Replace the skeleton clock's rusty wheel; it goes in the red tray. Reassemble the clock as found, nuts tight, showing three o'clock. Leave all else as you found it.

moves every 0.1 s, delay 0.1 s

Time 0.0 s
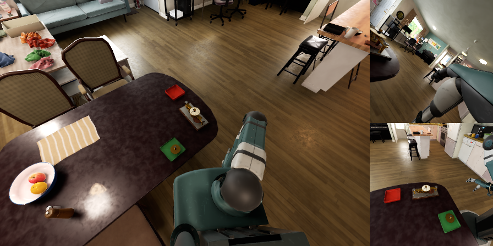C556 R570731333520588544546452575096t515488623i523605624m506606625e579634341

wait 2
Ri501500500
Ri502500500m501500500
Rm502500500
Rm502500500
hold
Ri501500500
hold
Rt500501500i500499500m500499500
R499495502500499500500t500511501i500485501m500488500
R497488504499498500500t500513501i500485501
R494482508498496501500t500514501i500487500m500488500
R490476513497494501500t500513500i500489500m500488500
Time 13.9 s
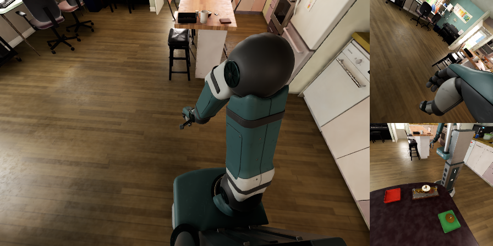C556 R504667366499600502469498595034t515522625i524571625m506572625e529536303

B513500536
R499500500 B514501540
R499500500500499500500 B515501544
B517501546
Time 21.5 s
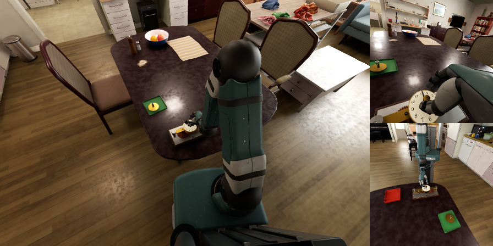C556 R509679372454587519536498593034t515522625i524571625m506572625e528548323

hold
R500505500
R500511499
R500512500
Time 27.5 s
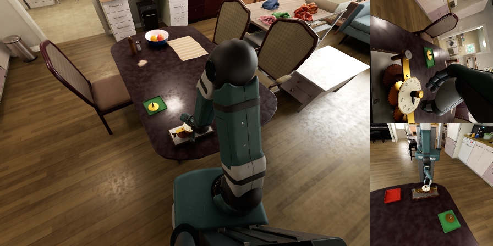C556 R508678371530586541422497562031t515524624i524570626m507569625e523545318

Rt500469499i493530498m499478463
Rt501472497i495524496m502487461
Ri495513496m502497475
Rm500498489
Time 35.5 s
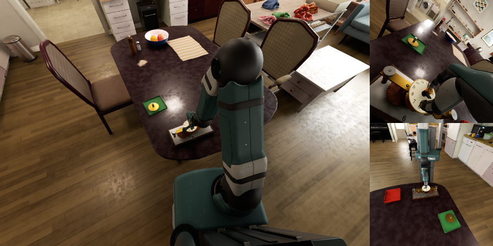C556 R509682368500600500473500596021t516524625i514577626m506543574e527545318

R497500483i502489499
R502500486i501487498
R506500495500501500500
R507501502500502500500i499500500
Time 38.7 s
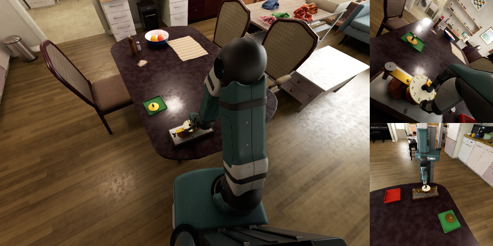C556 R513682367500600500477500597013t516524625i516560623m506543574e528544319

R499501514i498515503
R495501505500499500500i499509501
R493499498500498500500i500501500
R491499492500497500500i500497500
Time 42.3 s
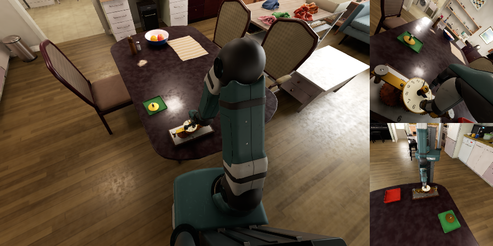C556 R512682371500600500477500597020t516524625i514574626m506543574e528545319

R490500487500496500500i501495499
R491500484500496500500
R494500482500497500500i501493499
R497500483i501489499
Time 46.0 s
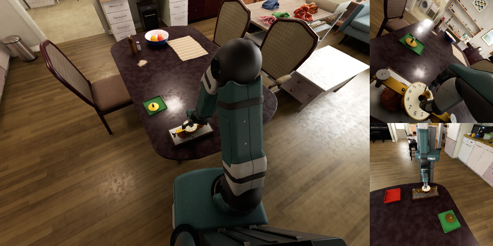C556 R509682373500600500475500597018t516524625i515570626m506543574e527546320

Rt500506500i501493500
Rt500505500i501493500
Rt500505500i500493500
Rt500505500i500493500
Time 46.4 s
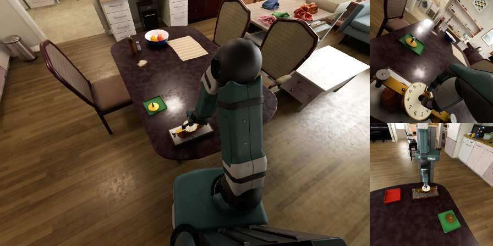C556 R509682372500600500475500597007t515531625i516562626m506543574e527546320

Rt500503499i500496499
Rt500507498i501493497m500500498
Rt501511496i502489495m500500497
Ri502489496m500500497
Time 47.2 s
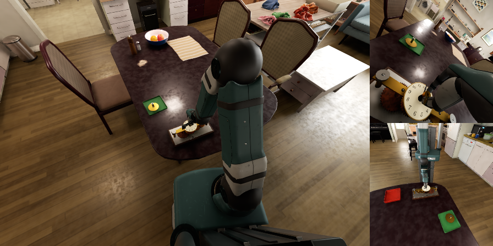C556 R509681372500600500475500597004t515533624i516560625m506544570e527545319

hold
Rm500500497
hold
R500498500m500500497
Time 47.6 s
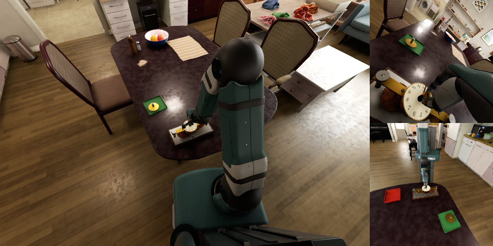C556 R509681372500600500475500597004t515533624i516560625m506544566e527545318

R500492500
R500486502
R497483509m500501498
R492485518500499500500
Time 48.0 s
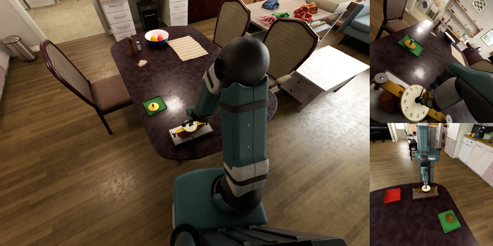C556 R509677373500600500475500597004t515533624i516560625m506544564e528543316

R488498529
R485513536500499500500
R485525537
R485530535501499500500
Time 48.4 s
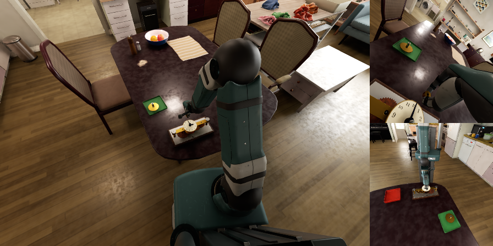C556 R504678386500600499473501596005t515533624i516560625m506545563e526546319

R486534533501499500500
R487537530
R489538525
R492536520
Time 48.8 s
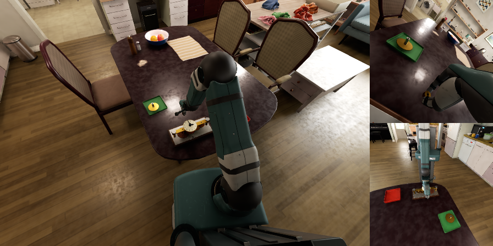C556 R498693400500600499472501596005t515533624i516560625m506545563e521560333

R494533514501500500500
R496528509
R498522505
R499517503
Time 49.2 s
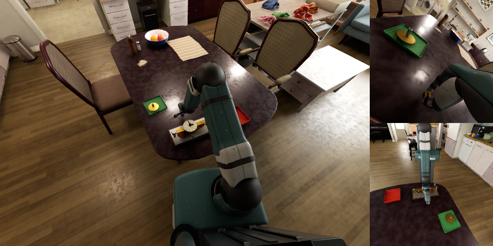C556 R496706405500600500472500596005t515533624i516560625m506545563e519574341

R500511501
R500506500
R500503500
hold
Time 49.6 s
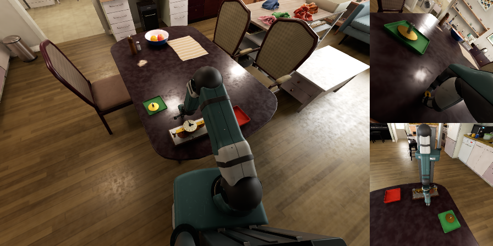C556 R496711406500600500472500596005t515533624i516560625m506545563e518578344

hold
Rt501508498i501492498
Rt500503499i500497499
Rt500499500i500501500
Rt500497500i500503500
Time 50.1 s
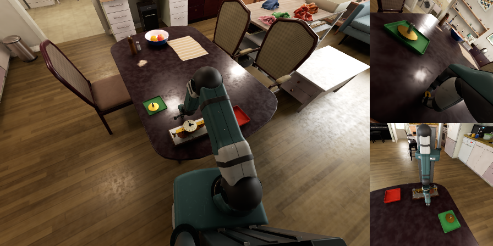C556 R496711406500600500472500596006t515532624i516560626m506545562e518579344

Rt500496500i500506500
Rt500486500i499516500m500499505
R500500500i499518500m500499504
Rt500488499i499516499m500499508
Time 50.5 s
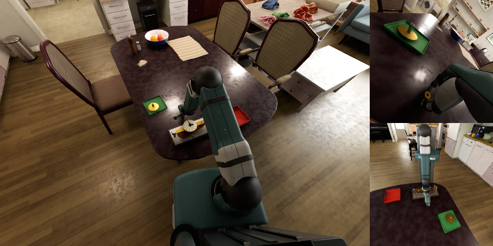C556 R496711406500600500472500596019t515523625i515569625m506544565e518579344

Rt500497500i500510499m500499507
Rt500501500i500499500m500500506
Ri500495501
Rt500502500i500494501
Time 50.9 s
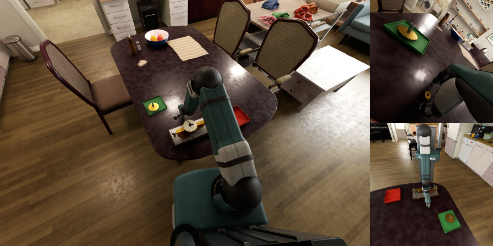C556 R496711406500600500472500596029t515517624i515579625m506543573e518579344

Rm500500501
Ri500497500
R500499500
R500492500
R500483499500500500500
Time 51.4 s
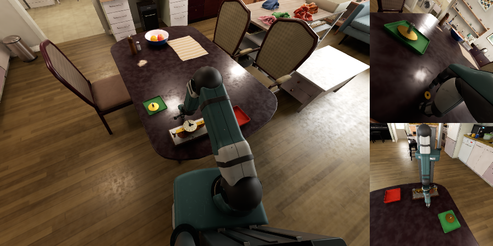C556 R496711406500600500472500596026t515519624i515574626m506543574e518578344

R499475495500501501500
R498470489500502503500i500501500
R495468478500505505500
R493468468500507508500
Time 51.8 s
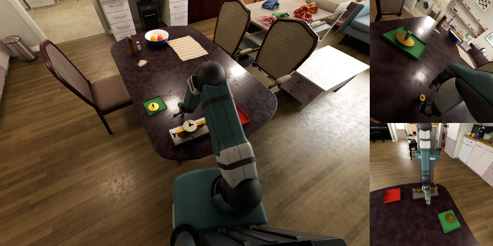C556 R495701404498600500473499596025t515519624i515574626m506543574e519570339

R492472462499508509500
R491476460499508510500i500499500
R491481460499507510500
R490484459499507511500
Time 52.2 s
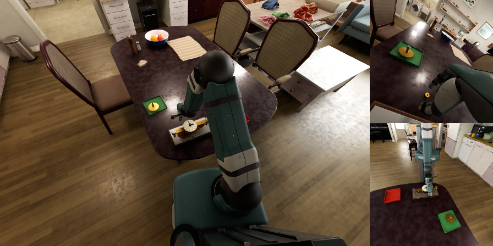C556 R491689389485599501485496599026t515519624i515575626m506543574e518557329

R490488461498507511500
R491491463498506510500
R492496467498504508500
R493500472499503507500
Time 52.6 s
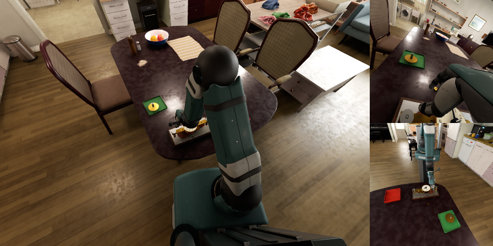C556 R487683372470595502495496600025t515519624i515574626m506543574e517550321

R494506479499503506500
R496510486499502504500
R497508493
hold
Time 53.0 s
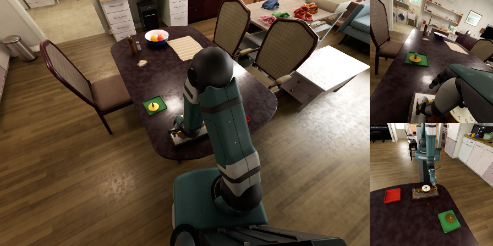C556 R485685363462592502499497600025t515519624i515574626m506543574e514551321

hold
R500500500500500500500
R500501500
R500505500
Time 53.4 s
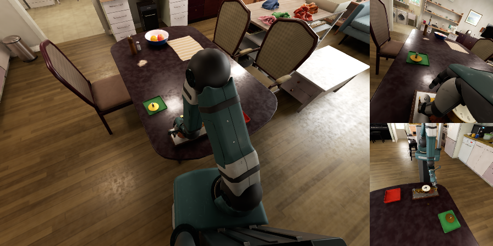C556 R484686362461592502499497600025t515519624i515574626m506543574e513552322

R500510499
R500512500
R500510500
R500506500
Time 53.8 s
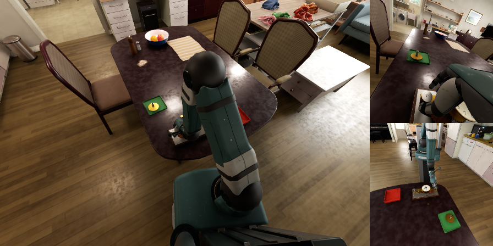C556 R484690362461592502499498600025t515519624i515574626m506543574e512555324

hold
hold
hold
Rt500512500i500487500
hold
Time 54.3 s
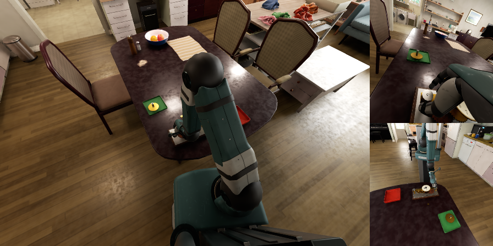C556 R484691362461592502499497600025t515519624i515574626m506543574e511556326

Rt500511500i501488500
Rt500499500i500497499
Rt501507498i502489497m500500499
Rt502517494i503481493m500500497
Rt502523492i504476491
Rm500500497
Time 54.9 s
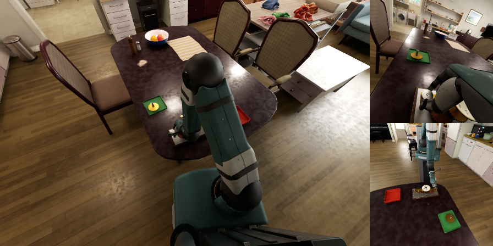C556 R484691362461592502499497600011t515528624i515563626m507544572e511556326

R499499500500496496500t502523493i504476491m500500497
R498499500501487488500m500500497
R497498500503480483500m500500497
R497498500504478482500
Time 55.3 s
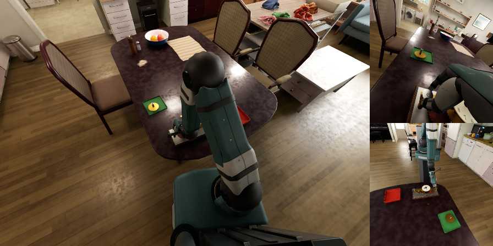C556 R484691362472596499487497599010t516529624i515563626m507544569e511555324

R497499499505478483500m500500497
R497499499506478485500
R497499498507477485500m500500497
R497500498508477486500
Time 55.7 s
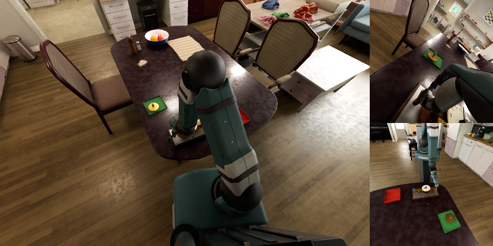C556 R484690362496600502454497589010t517529624i515563626m507544566e511553322

R497500497510477487500
R498500497511477487500t500522492i505475490m500501498
R499501496513477488500
R499501496514478488500
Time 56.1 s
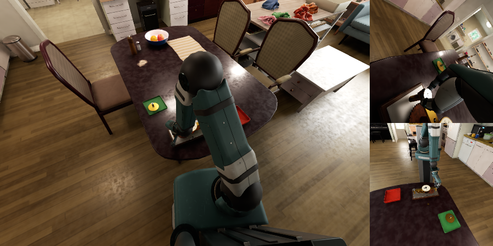C556 R483690362513597519427497568010t515529624i521563626m507544563e509553320

R499501496511483491500
R500501497505492495500t508523492
Rt511524492
Rt513524492
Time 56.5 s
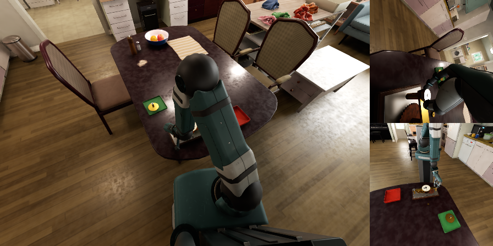C556 R483690362518592534414497552008t509529624i527559625m507545563e507554321

R501501498500500500500t514524492i493478490
hold
Rt514524491i496477490
Rt504513497i503486496
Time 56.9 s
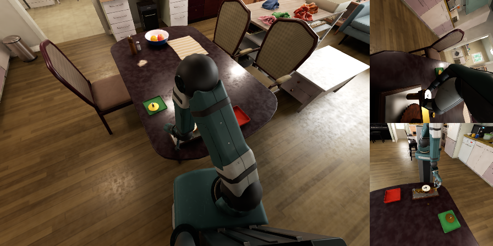C556 R483690361518592535414497551011t516528624i515562626m507545562e507554321

Rt494500500i507497500
Rt493497500i507499499
Rt495496500i505501499
Rt499490499i502509499m500499503
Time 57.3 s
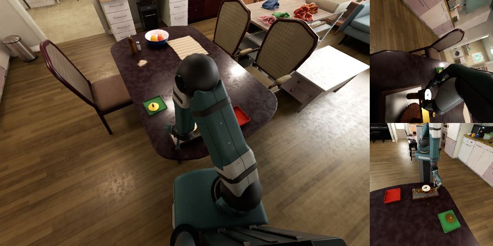C556 R483690361518592535414498551014t512526624i522564626m507545562e507554321

Rt502492500i498512500m500499507
Rt503495500i495510500m500498507
Ri496503500m499500506
R500500501498503502500t502500500i496500500m499500505
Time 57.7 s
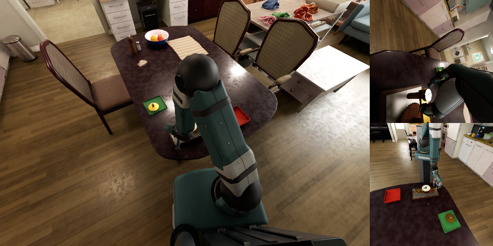C556 R483690361518592534414497552026t513518624i520575626m507543569e507554321

R501499501495508504500t501501500i496499500
R501499502492512506500m500500503
R501499502491513507500
R501499502492514508500
